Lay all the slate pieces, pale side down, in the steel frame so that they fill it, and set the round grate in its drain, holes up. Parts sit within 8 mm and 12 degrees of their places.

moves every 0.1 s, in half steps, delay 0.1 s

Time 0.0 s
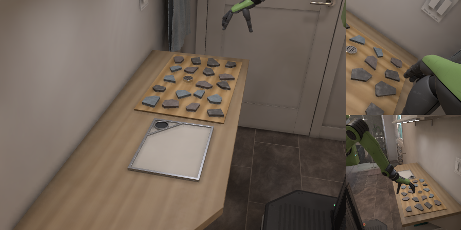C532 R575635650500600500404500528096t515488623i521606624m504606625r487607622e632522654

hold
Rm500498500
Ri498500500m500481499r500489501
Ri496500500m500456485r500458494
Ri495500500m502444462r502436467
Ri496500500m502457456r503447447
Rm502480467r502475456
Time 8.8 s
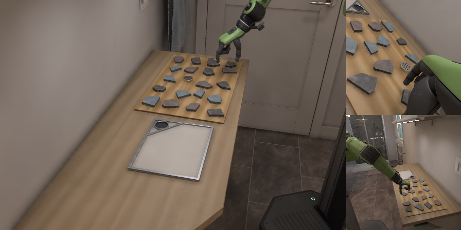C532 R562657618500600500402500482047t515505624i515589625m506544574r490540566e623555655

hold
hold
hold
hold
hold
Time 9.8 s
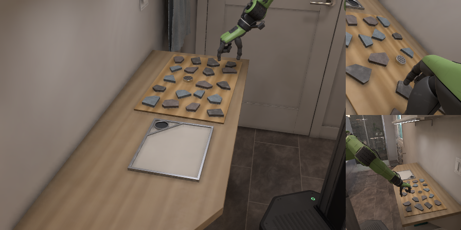C532 R564660627500600500401500485047t515505624i515589625m506544574r490540566e629556656

R516528546502504501500
R509516523
R503506508
hold
hold
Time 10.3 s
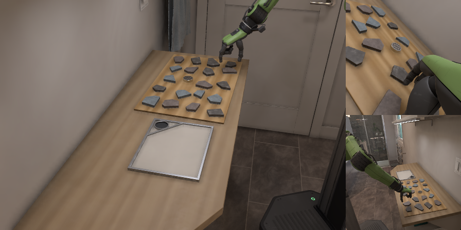C532 R567665635499600500401499487047t515505624i515589625m506544574r490540566e636561656

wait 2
R500504500e500504500
R498518499e500518500
R498534499e500534500
R498546499e503546500
R498546499e500546500
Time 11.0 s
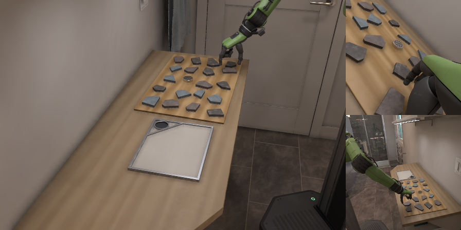C532 R567670635499600500401499487047t515505624i515589625m506544574r490540566e636565656

R500538500e497538500
R500520500e497520500
hold
hold
hold
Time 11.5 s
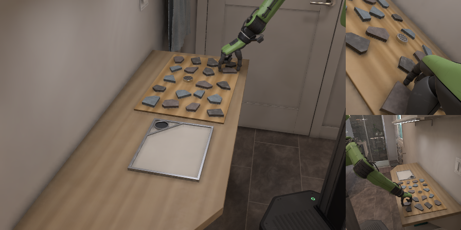C532 R567676635499600500401499487047t515505624i515589625m506544574r490540566e635572656

hold
Rt500502500i500498500
Rt500505500i500495500
hold
Rt500505500i500495500
Rt500504500i500495500
Rt500504500i500495500
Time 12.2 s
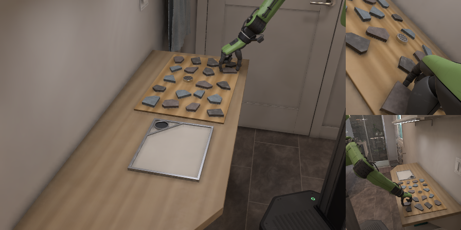C532 R567676635499600500401499487040t515509624i515584625m506544574r490540566e635572656

Rt500504500i500495500
Rt500503500
Rt500509499i500490499m500500498r500500498
Rt501516498i501484498m500500497r500500497
Rt501517498i501483498m500500497
Rt501519498i502481498m500500497r500500497
Rm500500497r500500497
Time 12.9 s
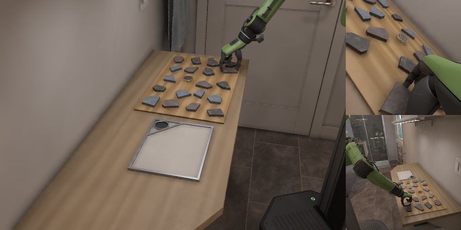C532 R567676635499600500401499487035t515513624i515580625m506544571r490540563e635572656

Ri502482497m500500497
Rm500500497r500501497
hold
R500494500m500500497r500501497e500494500
R500478500e500480500
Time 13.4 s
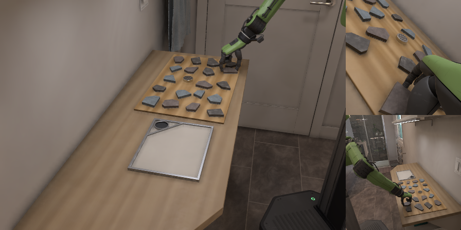C532 R567676635499600500401499487034t515512624i515580625m506544566r490541559e635572656

R501462498m500500497r500501498e500464500
R501454498e500454500
R501458498e500460500
R500472500m500501499r500501499e500474500
R500490500
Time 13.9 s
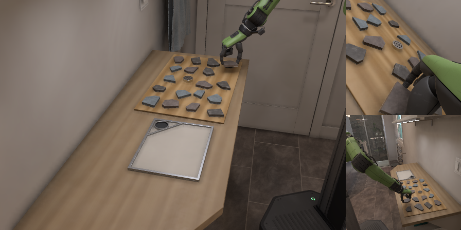C532 R567667635499600500401499487034t515512624i515580625m506544564r490542557e635564656

hold
hold
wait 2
B500500502
B500500508
B500500518
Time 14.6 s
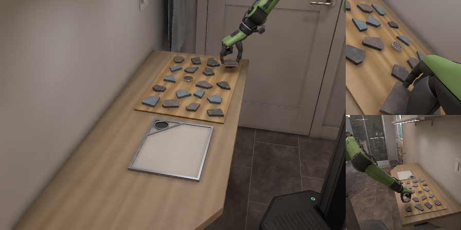C532 R567666635499600500401499487035t515512624i515580625m506545563r490543556e635562656

B500500529
B500500539
R498498496 B500500548
B500500556
B500500564
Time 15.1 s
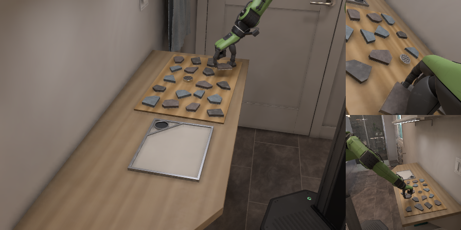C532 R555666620499600500403499474035t515512624i515580625m506545563r490543556e618562649

B500500570
B500500575
B500500579
R500498497 B500500582
B500500584
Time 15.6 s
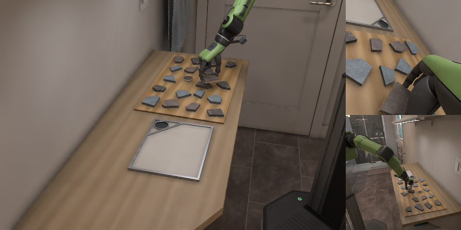C532 R539666591499600500412499452035t515512624i515580625m506545563r490543556e595562635

B500500585
B500500585
B500500582
B500500578
B500500573
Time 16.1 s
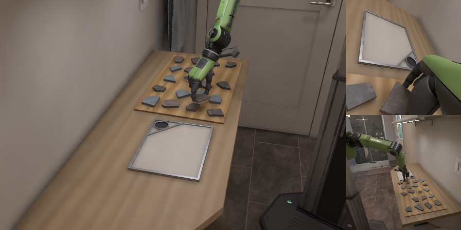C532 R528666549499600500430499428035t515512624i515580625m506545563r490543556e569562608

B500500568
R500500500 B500500561
B500500553
B500500544
R502500501 B500500534
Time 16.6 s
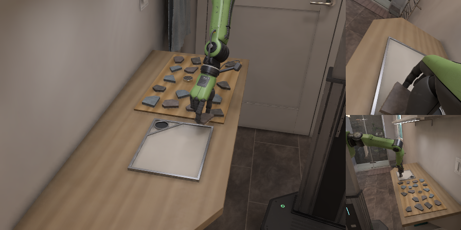C532 R529666515499600500449499414035t515512624i515580625m506545563r490543556e555562582

R500500503 B500500524
B500500514
R499500502
hold
hold
